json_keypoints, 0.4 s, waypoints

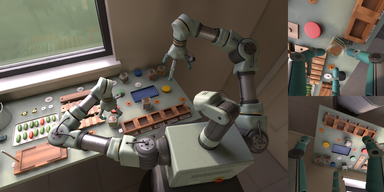R 452 9 342, 0 0 -100, 0 100 0, 142, tips 0 -82 147, 71 41 147, -71 41 147. L 363 379 109, 0 0 -100, -50 -87 0, 63, tips 0 39 141, 34 -20 141, -34 -20 141. Base. Camera -208 271 929, 64 -9 -76, -14 -99 1
{"right": {"points": [451.8, 9.4, 461.6, 451.7, -71.9, 341.8, 451.6, 90.2, 341.5], "thumb": [0.0, -81.8, 146.7], "index": [70.7, 40.8, 146.7], "middle": [-70.7, 40.8, 146.7]}, "left": {"points": [363.4, 379.0, 228.8, 342.7, 343.3, 108.8, 384.0, 415.2, 108.9], "thumb": [0.0, 39.1, 141.2], "index": [34.4, -19.8, 141.3], "middle": [-34.2, -19.9, 140.9]}, "base": [0.0, 0.0, 0.000]}

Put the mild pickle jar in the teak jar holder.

{"right": {"points": [452.9, 9.4, 461.2, 452.6, -71.8, 341.4, 452.5, 90.3, 341.1]}, "left": {"points": [365.2, 378.0, 211.1, 345.9, 344.0, 91.0, 384.5, 412.6, 91.2], "thumb": [0.0, 37.1, 139.2], "index": [30.4, -17.8, 136.3], "middle": [-30.2, -17.0, 135.9]}}
